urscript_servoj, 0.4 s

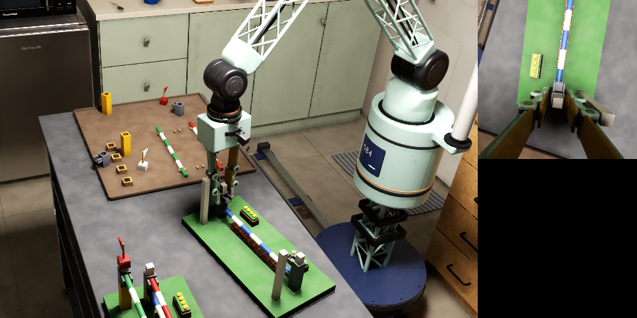R joints -12 41 97 7 42 -95, 817 199 107, -2 8 -100, 98 22 0, 33. Torso joints 155. Base. Camera 1380 1344 1122, -38 -72 -58, -91 41 9
servoj([-0.2142, 0.7185, 1.6878, 0.1191, 0.7374, -1.6625])
rq_move(207)
set_torso([0.155])
set_base([0.000, 0.000, 0.0000])

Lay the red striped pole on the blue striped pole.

servoj([-0.2148, 0.7086, 1.6851, 0.1173, 0.7487, -1.6597])
set_base([0.000, 0.000, -0.0003])
